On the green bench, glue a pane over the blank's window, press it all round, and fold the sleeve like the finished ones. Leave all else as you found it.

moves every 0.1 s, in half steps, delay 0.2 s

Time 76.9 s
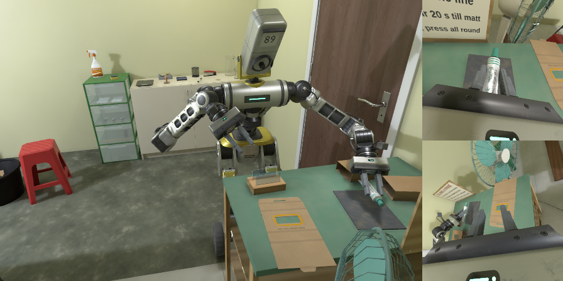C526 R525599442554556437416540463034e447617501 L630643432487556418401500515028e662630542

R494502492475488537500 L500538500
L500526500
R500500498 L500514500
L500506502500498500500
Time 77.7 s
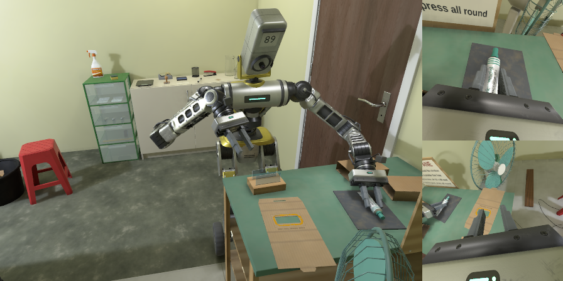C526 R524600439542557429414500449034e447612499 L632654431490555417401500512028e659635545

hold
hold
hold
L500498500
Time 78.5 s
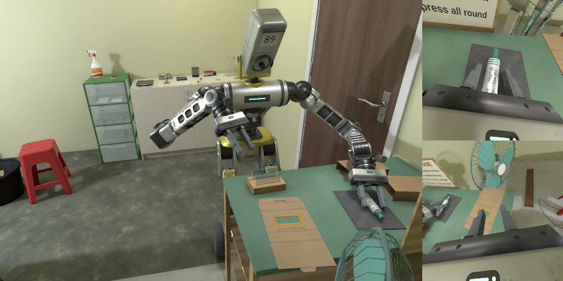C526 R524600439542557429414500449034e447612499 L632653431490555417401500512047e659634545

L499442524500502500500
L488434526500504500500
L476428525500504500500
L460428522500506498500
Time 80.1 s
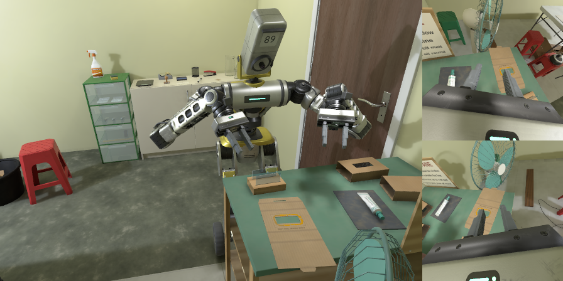C526 R524600439542557429414500449034e447612499 L595601446473557423405500533047e654619519

hold
L500500500
B500500505
B500500520
L502500500 B500500537
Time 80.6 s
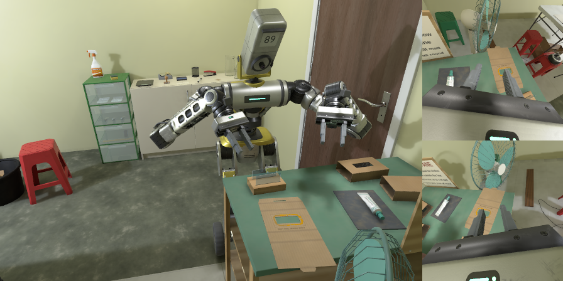C526 R524600439542557429414500449034e447612499 L594600446473557423406500533047e653618517

R504500501 L504500501 B500500548
B500500548
B500500537
B500500518
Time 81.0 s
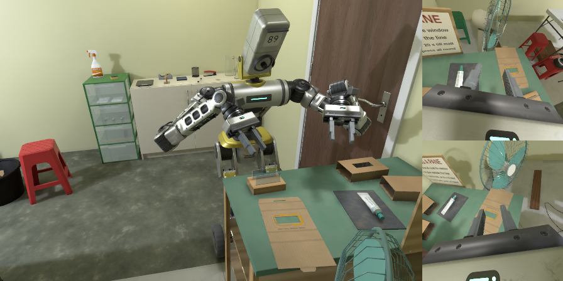C526 R539600437549557435420500440034e458612486 L608600452481557420403500522047e659618531

R496500499 L496500499
hold
hold
hold
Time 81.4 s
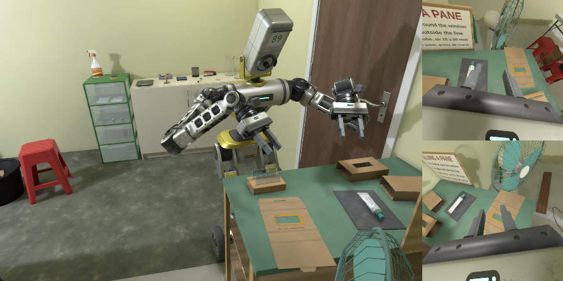C526 R546600437553557437423500436034e461612484 L614600455485557419402500518047e660618535

R501514513501486502500
R500528525503472507500
R500540535502462509500
R500548543504454511500
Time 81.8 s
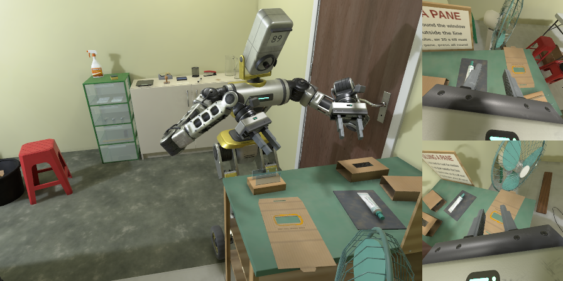C526 R545601438554558439426500433034e459612485 L613600455485557419402500518047e660618535

R501554549505448513500
R499556551505446513500
R498558553505444513500
R496556552505444513500
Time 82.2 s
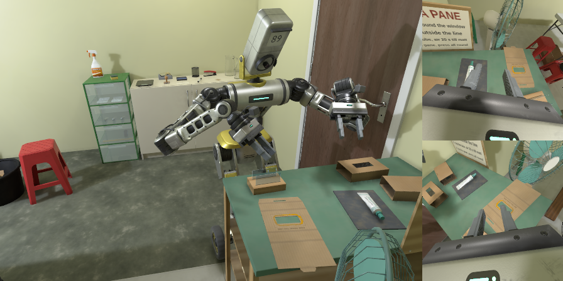C526 R545611447566564461451497413034e453615490 L613600455485557419402500518047e660618535

R497554551505444513500
R495552548505448513500
R495544540504456511500
R495534532502466509500
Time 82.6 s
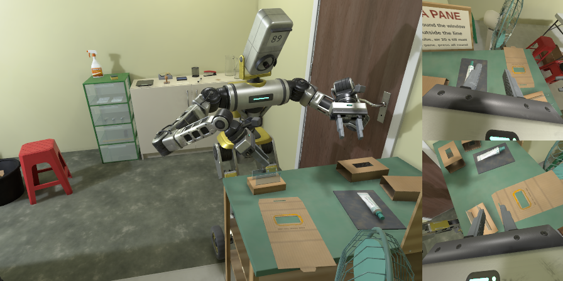C526 R544623458569572492491497400034e450617493 L613600455485557419402500518047e660618535

R497522520501478506500
R497514512501488504500
hold
hold
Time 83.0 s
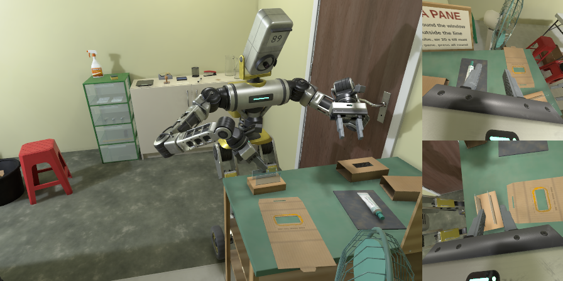C526 R543630465564576510517499401034e452619493 L613600455485557419402500518047e660618535

R500500500
hold
hold
R508510502500500500486
R514522503
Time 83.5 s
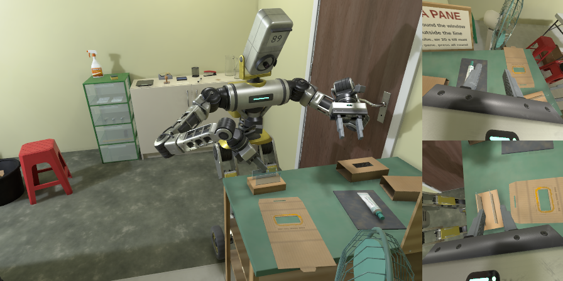C526 R543631466563577512519500402034e452619493 L613600455485557419402500518047e660618535

R519532504
R522536503
R519536504
R518532504
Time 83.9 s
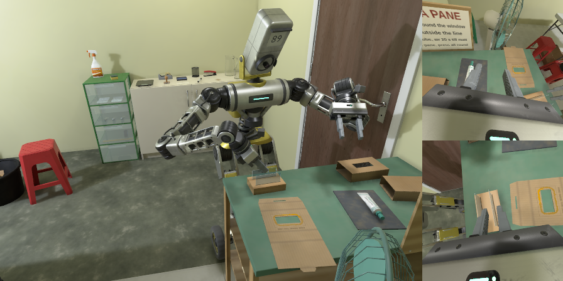C526 R546635466563577512519500402020e453621493 L613600455485557419402500518047e660618535

R514526503
R510520500
R504510501
hold
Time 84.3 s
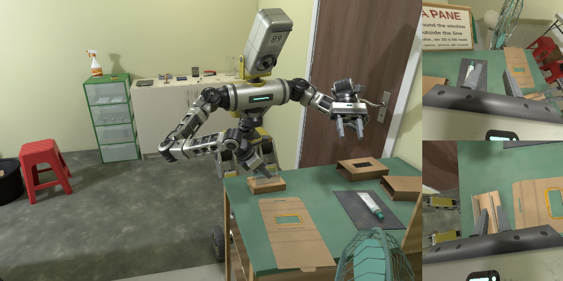C526 R550642467563577512519500402020e455624493 L613600455485557419402500518047e660618535

R500500500
hold
R500500500500500500480
hold
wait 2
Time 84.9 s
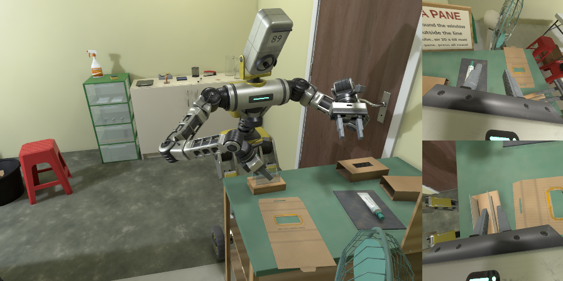C526 R550643467563577512519500402020e456625493 L613600455485557419402500518047e660618535

hold
hold
hold
hold
